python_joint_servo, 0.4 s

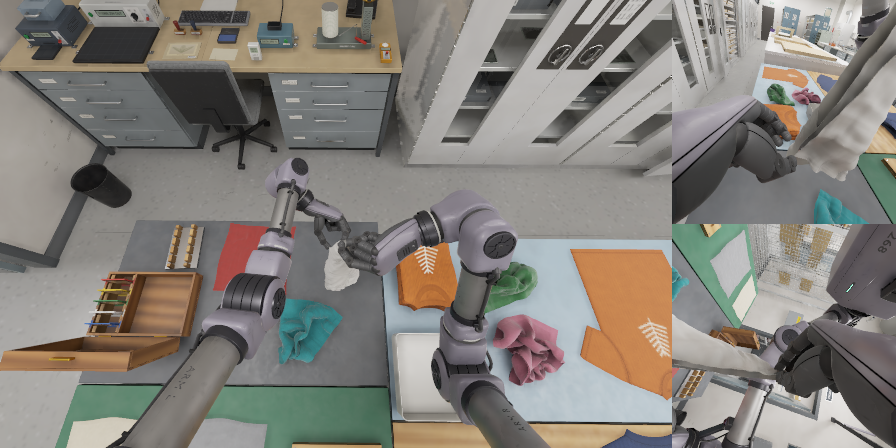R joints 14 4 130 94 -108 -112, 391 -29 1291, 40 84 -37, -89 44 5, 0, tips 14 43 122, 21 54 125, 5 52 124, -12 43 56, -28 40 51. L joints 44 -13 45 44 -110 -45, 473 -4 1074, -70 -12 -70, -17 98 0, 23, tips 15 -30 123, 22 -67 125, 5 -68 125, -11 -40 65, -27 -38 58. Torso joints 681. Base. Camera 220 -2 1772, 41 -1 -91, -3 -100 0
right.servo_j([0.247, 0.069, 2.266, 1.644, -1.884, -1.953])
right.gripper.move(0.000)
right.move_thumb(0.014, 0.043, 0.122)
right.move_index(0.021, 0.054, 0.125)
right.move_middle(0.005, 0.052, 0.124)
right.move_ring(-0.012, 0.043, 0.056)
right.move_little(-0.028, 0.040, 0.051)
left.servo_j([0.761, -0.233, 0.792, 0.763, -1.912, -0.783])
left.gripper.move(0.023)
left.move_thumb(0.015, -0.030, 0.123)
left.move_index(0.022, -0.067, 0.125)
left.move_middle(0.005, -0.068, 0.125)
left.move_ring(-0.011, -0.040, 0.065)
left.move_little(-0.027, -0.038, 0.058)
torso.move(0.681)
base.move(0.000, 0.000, 0.000)

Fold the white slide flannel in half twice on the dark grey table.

right.move_thumb(0.018, 0.065, 0.112)
right.move_index(0.020, 0.041, 0.119)
right.move_middle(0.005, 0.042, 0.119)
right.move_ring(-0.012, 0.042, 0.057)
right.move_little(-0.027, 0.039, 0.052)
left.servo_j([0.705, -0.250, 0.895, 0.749, -1.987, -0.767])
left.gripper.move(0.030)
left.move_thumb(0.015, -0.025, 0.124)
left.move_index(0.022, -0.069, 0.126)
left.move_middle(0.005, -0.069, 0.125)
left.move_ring(-0.011, -0.040, 0.066)
left.move_little(-0.027, -0.038, 0.059)
